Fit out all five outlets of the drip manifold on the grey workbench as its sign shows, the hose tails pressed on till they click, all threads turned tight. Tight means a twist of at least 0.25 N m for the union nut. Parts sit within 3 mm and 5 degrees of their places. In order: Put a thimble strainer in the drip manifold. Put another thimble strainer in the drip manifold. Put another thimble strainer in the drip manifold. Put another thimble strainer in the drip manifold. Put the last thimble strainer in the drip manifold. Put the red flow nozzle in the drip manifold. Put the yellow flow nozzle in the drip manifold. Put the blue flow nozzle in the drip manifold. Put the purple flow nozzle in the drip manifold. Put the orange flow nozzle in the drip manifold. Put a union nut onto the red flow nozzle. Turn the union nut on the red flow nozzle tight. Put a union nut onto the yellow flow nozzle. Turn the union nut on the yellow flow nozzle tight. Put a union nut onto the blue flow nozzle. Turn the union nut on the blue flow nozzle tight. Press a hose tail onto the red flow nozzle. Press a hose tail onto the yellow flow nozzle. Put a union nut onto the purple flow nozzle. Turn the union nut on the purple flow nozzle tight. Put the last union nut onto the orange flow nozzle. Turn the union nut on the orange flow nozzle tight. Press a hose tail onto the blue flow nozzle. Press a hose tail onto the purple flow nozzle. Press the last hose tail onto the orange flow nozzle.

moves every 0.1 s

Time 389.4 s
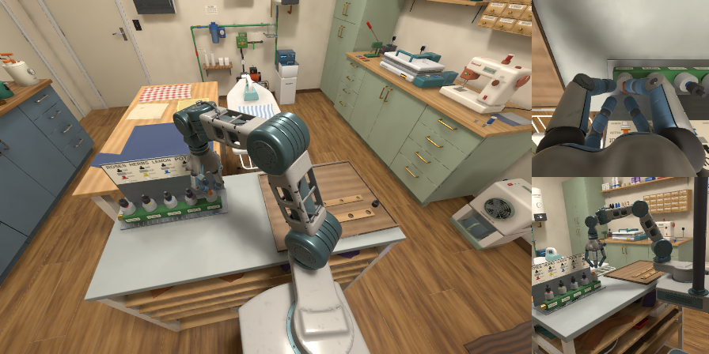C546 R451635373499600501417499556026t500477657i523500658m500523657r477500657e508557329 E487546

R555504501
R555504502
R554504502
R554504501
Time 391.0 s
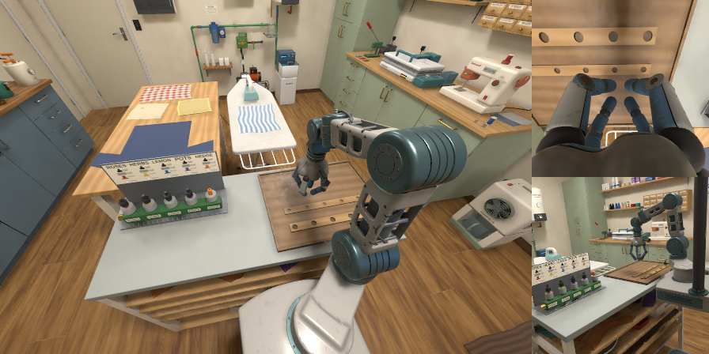C546 R542644375499600500417499556027t500477657i523500658m500523657r477500657e557551309 E487546

R555506501
R554505501
R554505501
R554505502
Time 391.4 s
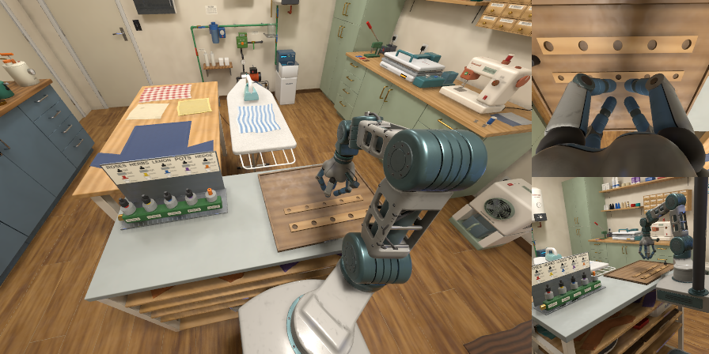C546 R562646375499600500417499556027t500477657i523500658m500523657r477500657e563551309 E487546

R554506502
R554506502
R554505502
R555505501
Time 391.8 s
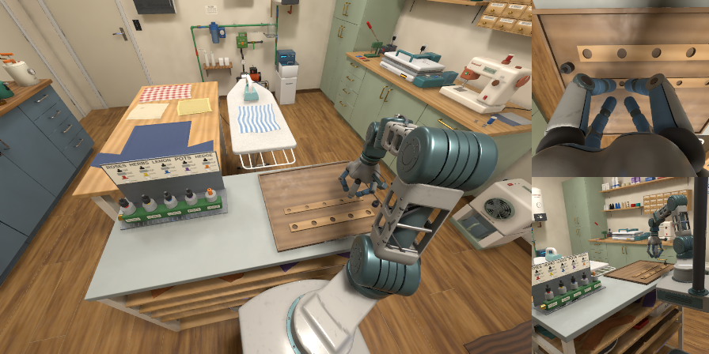C546 R588649376499600500417499556027t500477657i523500658m500523657r477500657e571553313 E487546

R555506501
R553506501
R545505501
R536503501
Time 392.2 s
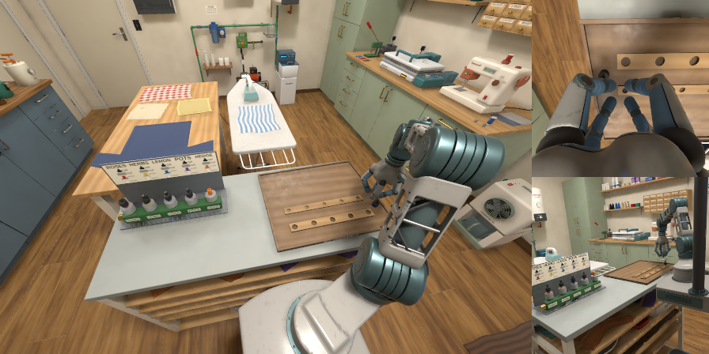C546 R608651376499600500417499556027t500477657i523500658m500523657r477500657e580557317 E487546

R525502501
R515501501
R507501500
hold
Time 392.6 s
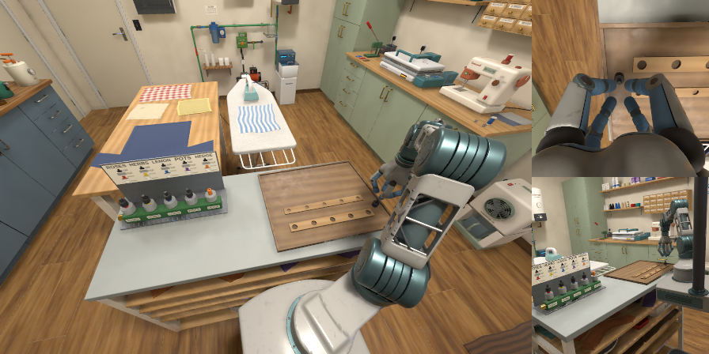C546 R617652376499600500417499556027t500477657i523500658m500523657r477500657e584559318 E487546

hold
hold
hold
R500500501
hold
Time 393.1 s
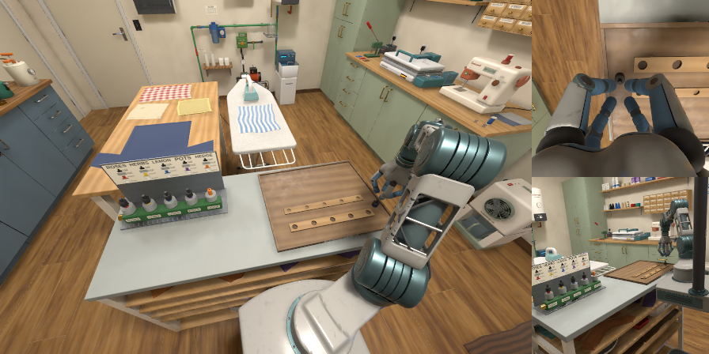C546 R617652376499600501417499556027t500477657i523500658m500523657r477500657e584559318 E487546

hold
hold
R500510501
R500521503
R500529503
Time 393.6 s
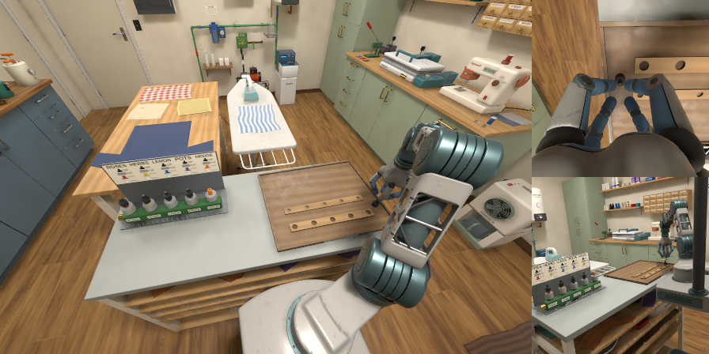C546 R618656377499600500417499556027t500477657i523500658m500523657r477500657e585560320 E487546

R500528502i499500500e508509508
R500521500t500503499i494500498m500495498r505500498
R500513499t500502500i498500500m500498500r502500500
Rt500503499i494500498m500494498r506500498
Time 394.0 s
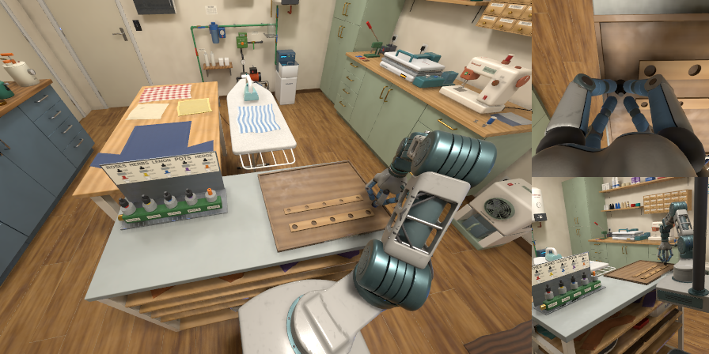C546 R618665377499600500417499556022t500479657i520500657m500520656r480500657e587563323 E487546

Rt500498501i501500501m500502501r499500501
Rt500503499i494500498m500495498r506500498
R500500500t500503501i497500501m500498501r502500501
Rr503500501
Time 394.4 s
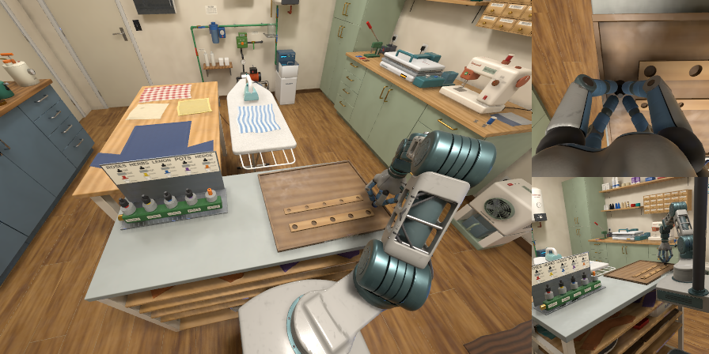C546 R617665377500600500417499556017t500481657i516500656m500518656r483500656e588563323 E487546

Rt500503501i498500502m500499502r502500502
Rt500504500i496500501m500497501r503500501
Rt500505500i495500500m500496500r505500500
Rt500505500i494500500m500495500r506500500
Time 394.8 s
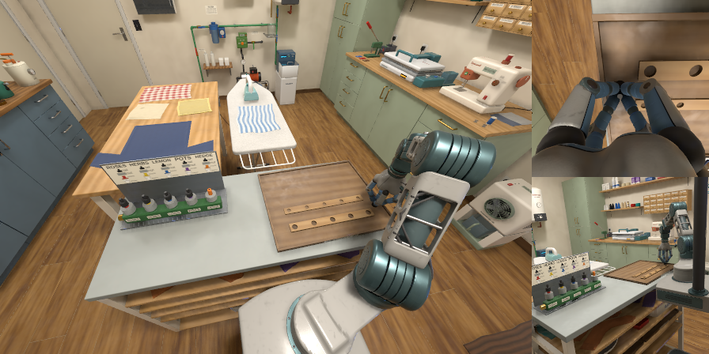C546 R617665377499600500417499556011t500485658i514500658m500515658r485500658e588563323 E487546

Rt500500499i499500499m500495500r501500499
Rt500502499i496500498m500499499r503500498
Rt500506496i489500494m500492495r510500494
Rt500511495i483500491m500486492r517500491
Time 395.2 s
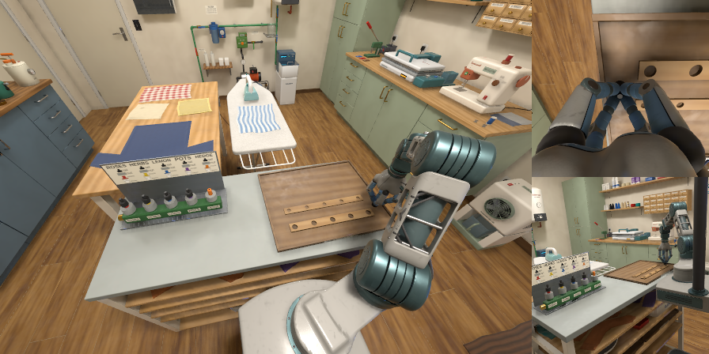C546 R617665377499600500417499556008t500486657i512500658m500513657r486500658e588563323 E487546

Rt500513494i480500489m500482490r520500489
Rt500512494m500483490
Ri481500489
hold
hold
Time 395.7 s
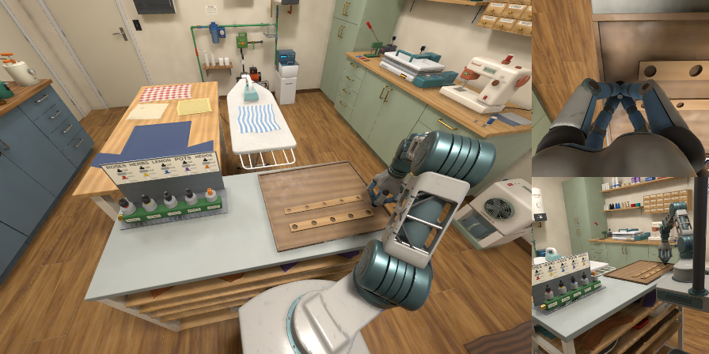C546 R617665377499600500417499556006t500487657i512500658m500513657r487500657e588563323 E487546

R500490500
R499478500
R494466500
R485461500
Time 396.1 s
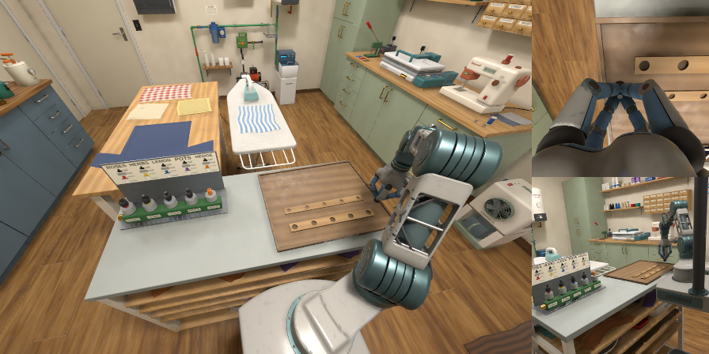C546 R616655377500600501417499556006t500487657i512500658m500513657r487500657e585560320 E487546

R470467500
R456477499
R448486499
R445490500
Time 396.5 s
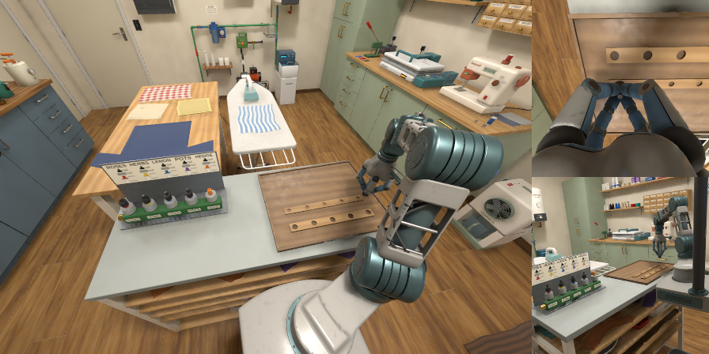C546 R601647377500600501417499556006t500487657i512500658m500513657r487500657e576555314 E487546

R445493500
R445493500
R445493499
R445492499
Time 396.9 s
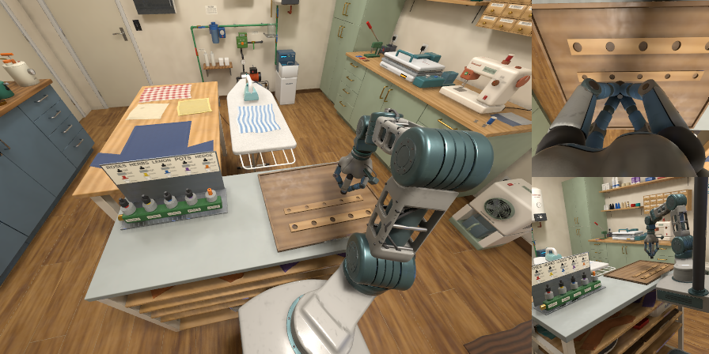C546 R574643377500600501417500556006t500487657i512500658m500513657r487500657e566552310 E487546

R446493499
R446493500e487499497
R445493500
R445492500
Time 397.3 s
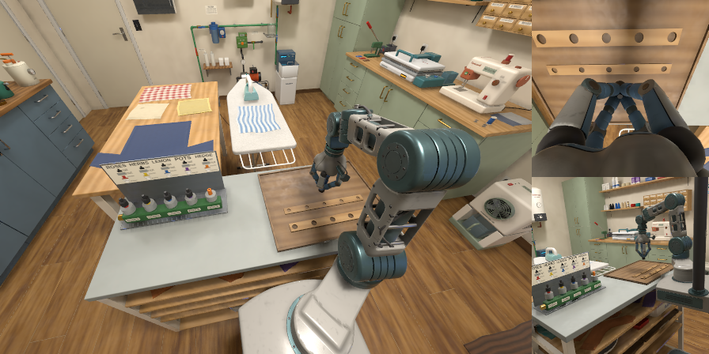C546 R551640377500600501417500556006t500487657i512500658m500513657r487500657e560551309 E487546

R445493499
R445493499
R446493499
R445492500
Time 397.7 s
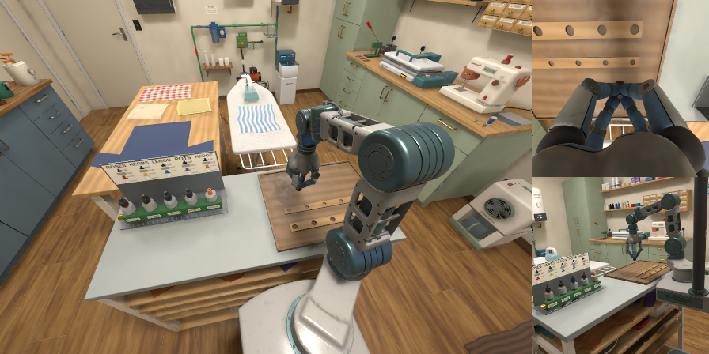C546 R531637377500600501417500556006t500487657i512500658m500513657r487500657e552550311 E487546

R445492500
R446493500
R446493499
R445493499
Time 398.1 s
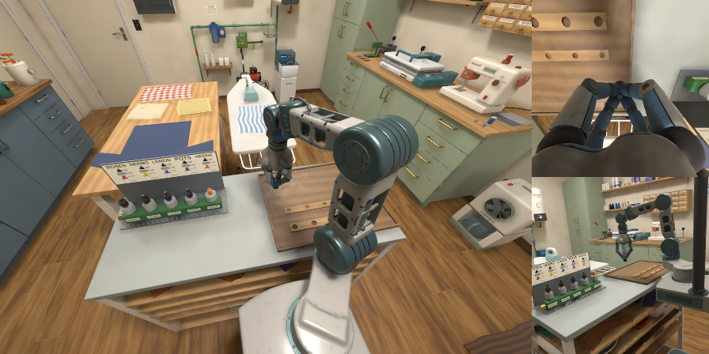C546 R509634377500600501417500556006t500487657i512500658m500513657r487500657e543551316 E487546

R445493499
R445493500
R446493500i480499488r518499490
R446494500
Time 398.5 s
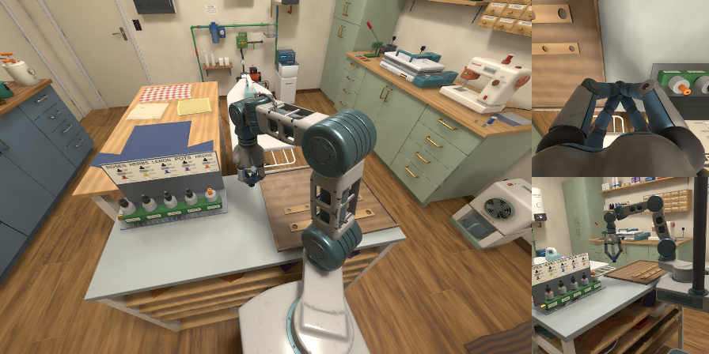C546 R483631377500600500417500556006t500487657i512500658m500513657r487500657e531552322 E487546

R445495500
R445496499
R445497499
R446497500
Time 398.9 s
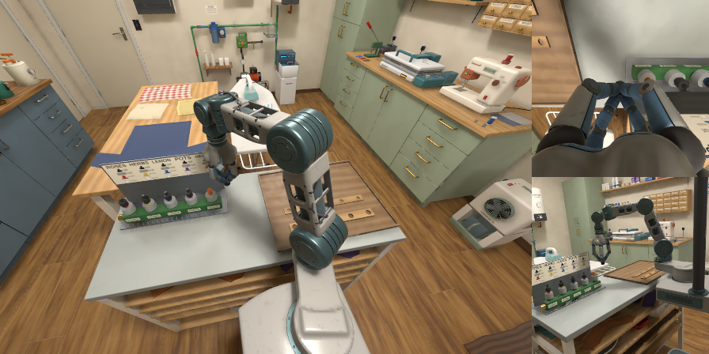C546 R460629376500600500417500556006t500487657i512500658m500513657r487500657e515555327 E487546

R453499500e467511512
R463500500
R476500500
R485499500
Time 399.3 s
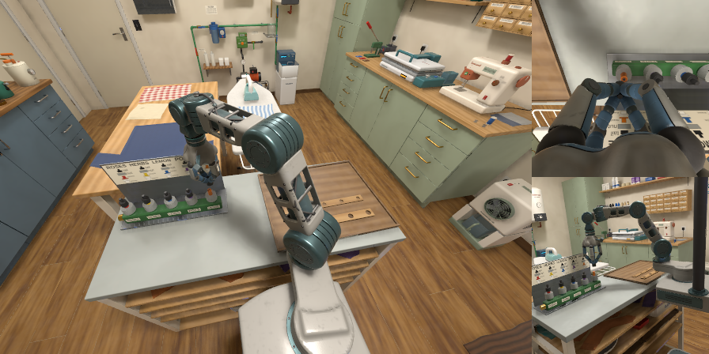C546 R446629376500600500417500556006t500487657i512500658m500513657r487500657e503559331 E487546

R492500499
hold
hold
hold
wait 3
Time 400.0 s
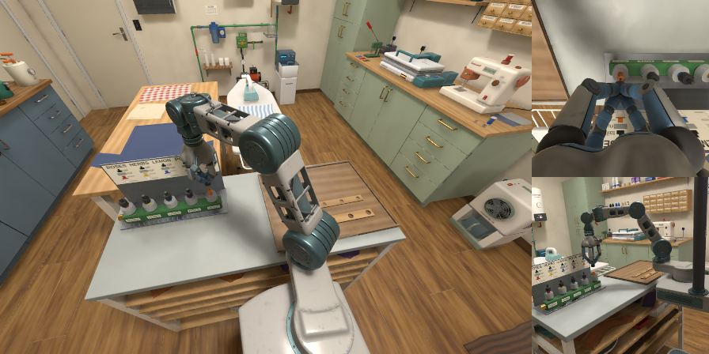C546 R444629376499600500417499556006t500487657i512500658m500513657r487500657e501559331 E487546

R500506500
R499512500i480499488r518499490
R499518499i480499488r518499490
R500520499i480499488r518499490
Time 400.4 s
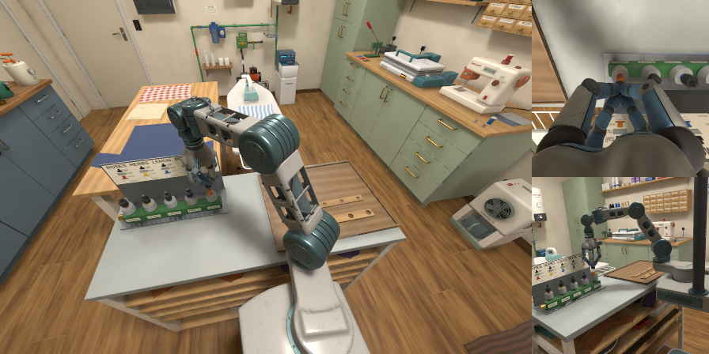C546 R444632376499600500417499556006t500487657i512500658m500513657r487500657e501560332 E487546

R500517499i481499488r518499490
R500512500i481499488r518499490
R500509500i481499489r518499491
R501507500i481499489r518499490
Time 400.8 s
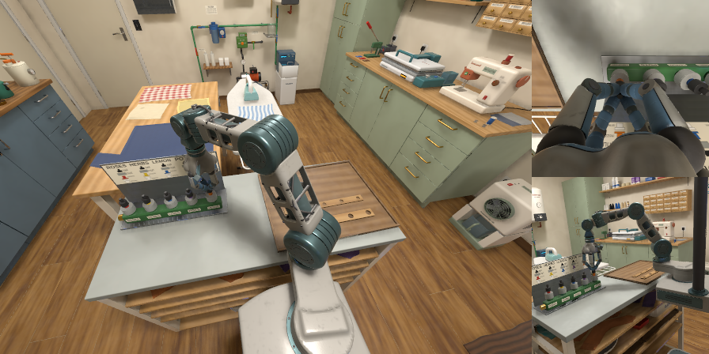C546 R444639376500600500417499556006t500487657i512500657m500512657r487500657e500560333 E487546

R500506500i481499489r518499490
R500505501i481499489r518499490
R500505500i481499489r518499490
R500507500i481499489r518499490
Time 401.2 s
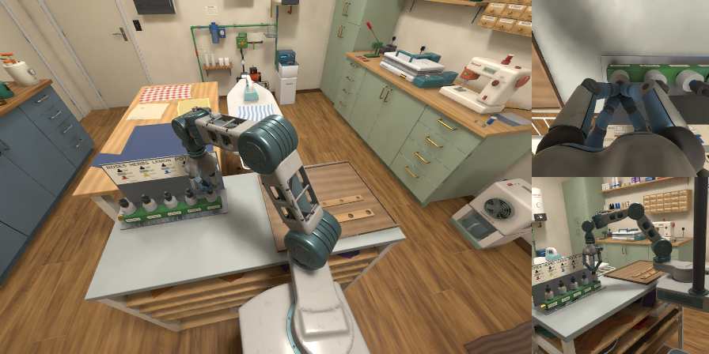C546 R444641376499600501417499556006t500487657i512500657m500512657r487500658e500561333 E487546

R500510500i481499489r518499490
R500512500i481499489m499483490r518498490
R500513501r519500489
R500515501
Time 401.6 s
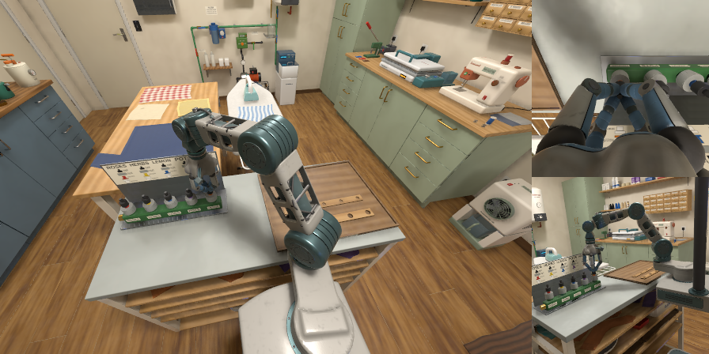C546 R444641377499600501417498556006t500487657i512500657m500512657r487500657e500561333 E487546

hold
hold
R500509501
R500504501
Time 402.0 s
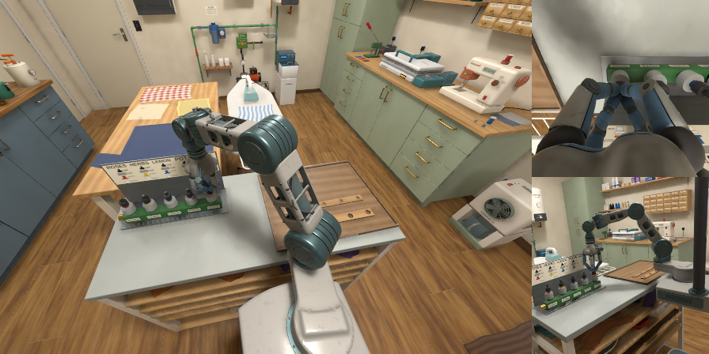C546 R444641376499600501417499556006t500487657i512500657m500512657r487500657e500561333 E487546

R500499501
R500496500
R500495500
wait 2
R501500499500500500500
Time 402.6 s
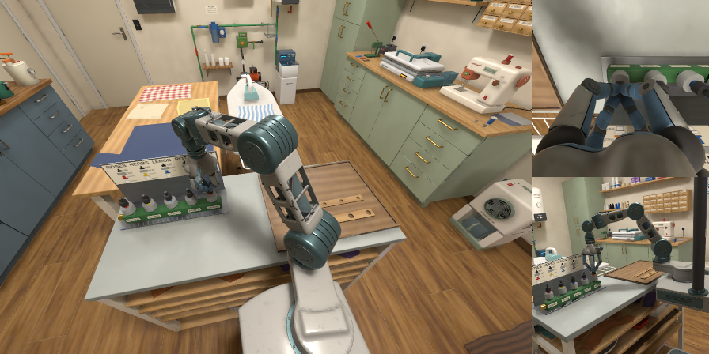C546 R444641376500600500417500556006t500487657i512500658m500512657r487500657e500560332 E487546

hold
hold
R500499500
R500500500500500500500
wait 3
R500497500t500508496i486500493m500488494r514500493
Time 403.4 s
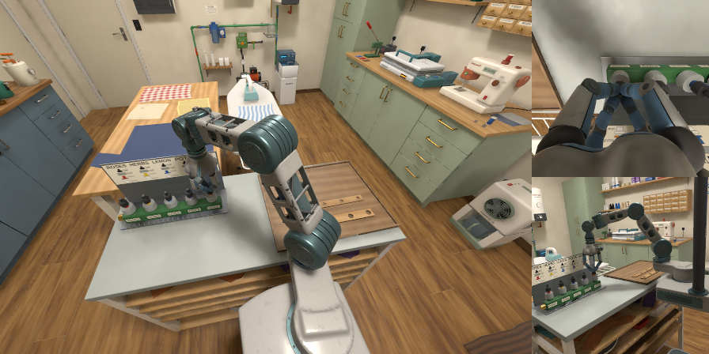C546 R444641376499600500417499556006t500487657i512500658m500512657r487500657e500561333 E487546

R500495500t500502499i496500498m500497498r504500498
Rt500499500i501500500m500501500r499500500
R500494500t500497500i503500500m500503500r497500500
R501489499t500495499i506500499m500505499r495500499
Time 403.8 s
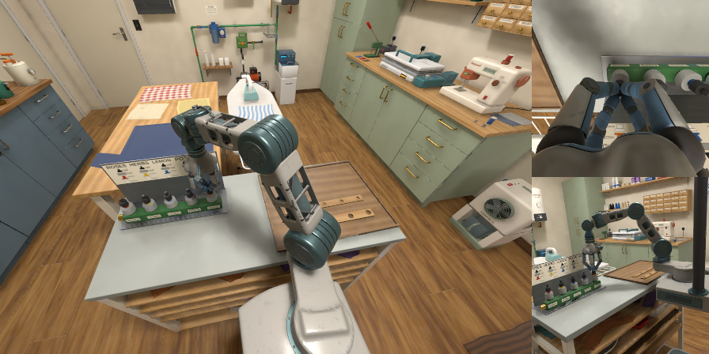C546 R444639376499600500417499556011t500485657i514500658m500515657r484500658e500560333 E487546

R504485497t500499500i503500499m500502500r499500499
R513484490t500490500i511500499m500511500r490500499
R523485482t500479501i521500500m500521501r480500500
R531488477t500474500i526500500m500526500r474500500
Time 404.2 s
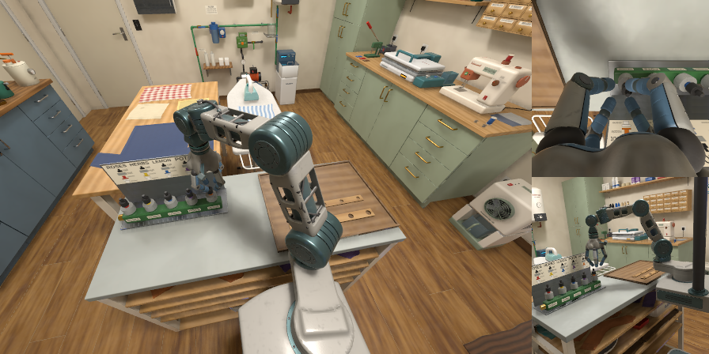C546 R449633372499600501417499556031t500475657i524500657m500524657r476500657e506557329 E487546

R534492474m500520500
R534495473
R534495473
R530496477
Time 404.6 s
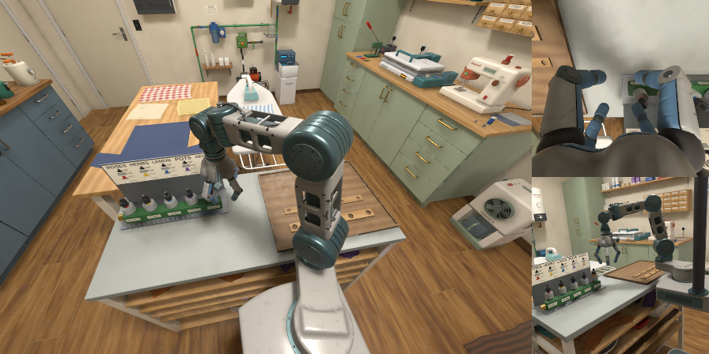C546 R465630360499600501417499556069t500456657i544500657m500544657r456500657e521552320 E487546

R525497481
R517498486
R511498491
R505499496
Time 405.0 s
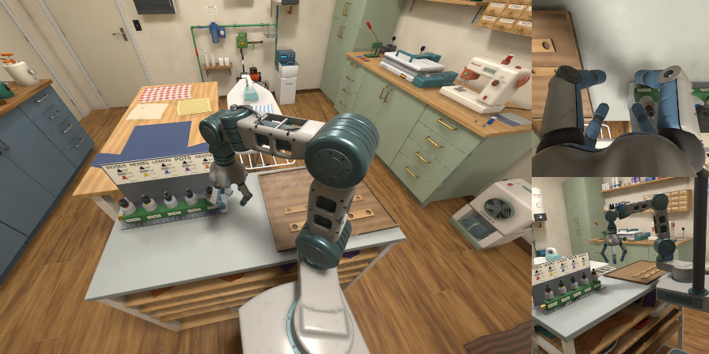C546 R471629355499600501417499556070t500456657i544500657m500544657r456500657e530550315 E487546

R502500499
hold
hold
hold
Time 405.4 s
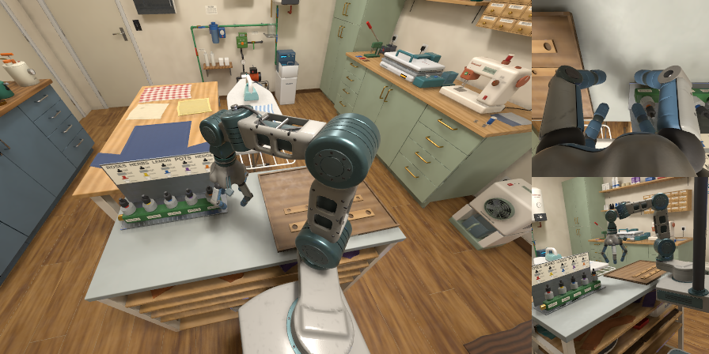C546 R471629355499600500417499556070t500456657i544500657m500544657r456500657e530550315 E487546

hold
hold
hold
hold
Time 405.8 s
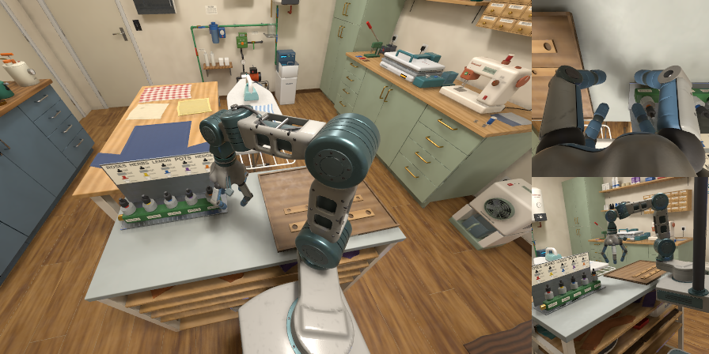C546 R471629355500600500417499556070t500456657i544500657m500544657r456500657e530550315 E487546

done
